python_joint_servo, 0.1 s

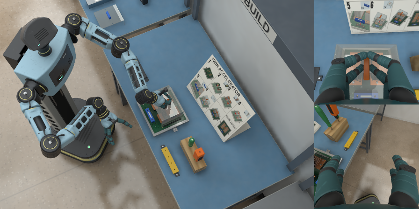R joints 88 45 -101 125 -142 92 15, 509 -172 1070, 66 -25 -71, -35 -94 0, 112, tips 19 -66 131, 19 66 131, -19 66 131, -19 -66 132. L joints 75 6 -87 53 -143 88 9, 659 135 1004, 43 47 -77, 74 -67 0, 0, tips 19 8 127, 19 -6 125, -19 -12 130, -19 12 130. Torso joints 802. Base. Camera 951 -698 2907, -16 38 -91, 93 38 -1
right.servo_j([1.540, 0.780, -1.756, 2.183, -2.481, 1.601, 0.255])
right.gripper.move(0.112)
right.move_thumb(0.019, -0.066, 0.131)
right.move_index(0.019, 0.066, 0.131)
right.move_middle(-0.019, 0.066, 0.131)
right.move_ring(-0.019, -0.066, 0.132)
left.servo_j([1.312, 0.096, -1.512, 0.919, -2.491, 1.528, 0.155])
left.gripper.move(0.000)
left.move_thumb(0.019, 0.008, 0.127)
left.move_index(0.019, -0.006, 0.125)
left.move_middle(-0.019, -0.012, 0.130)
left.move_ring(-0.019, 0.012, 0.130)
torso.move(0.802)
base.move(0.000, 0.000, 0.000)

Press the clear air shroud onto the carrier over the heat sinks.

right.move_thumb(0.019, -0.065, 0.131)
right.move_ring(-0.019, -0.065, 0.131)
left.servo_j([1.313, 0.097, -1.512, 0.921, -2.490, 1.529, 0.155])
left.move_thumb(0.019, 0.002, 0.124)
left.move_index(0.019, 0.004, 0.119)
left.move_middle(-0.019, 0.011, 0.118)
left.move_ring(-0.019, -0.011, 0.118)
